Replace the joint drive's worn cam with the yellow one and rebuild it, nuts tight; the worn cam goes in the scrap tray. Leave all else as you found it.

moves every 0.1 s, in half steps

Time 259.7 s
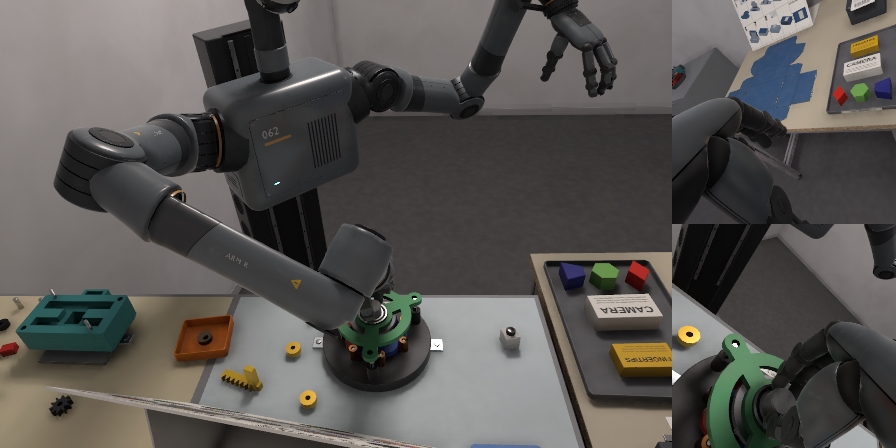C536 R498644386502600501512499599021t517529623i525566624m506567625r486543556e419567379 L609599489499600500445499583096t517513622i529394623m506393625r482393621e567625547

Rt503523492i499488496
hold
hold
R500508500m500487495
R500516500
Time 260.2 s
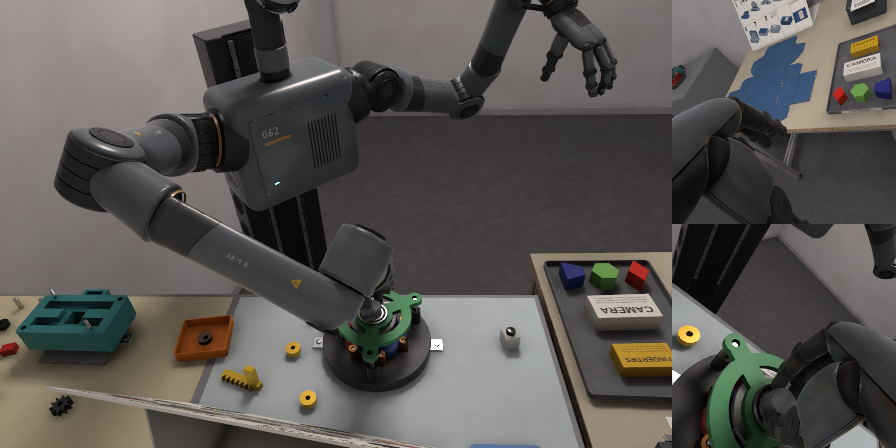C536 R499644386503600501512499599021t517529623i525566624m506567625r486543556e419567379 L609599489499600500445499583096t517513622i529394623m506393625r482393621e567625547

R497512500
hold
R497502500
hold
hold
R499500499
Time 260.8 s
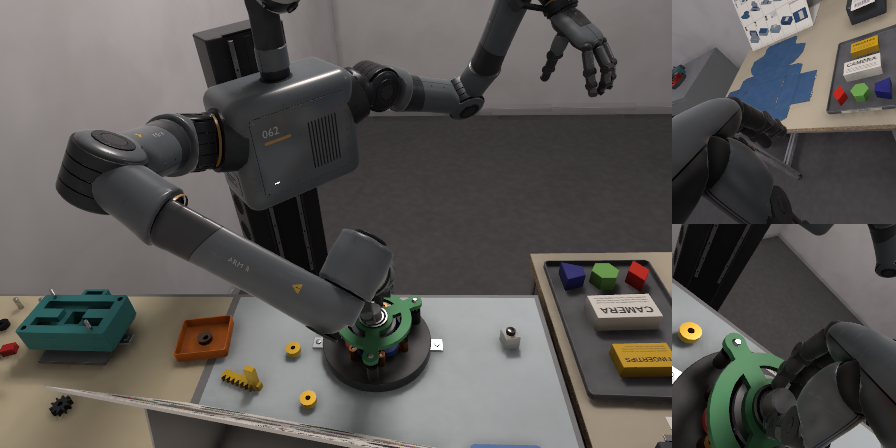C536 R498646386503600501512499599021t517529623i525566624m506567625r486543556e419568379 L609599489499600500445499583096t517513622i529394623m506393625r482393621e567625547

R499498499
R500498497500494500500
R500498497500490500500
R503498500500490500500
R503496503500492500500
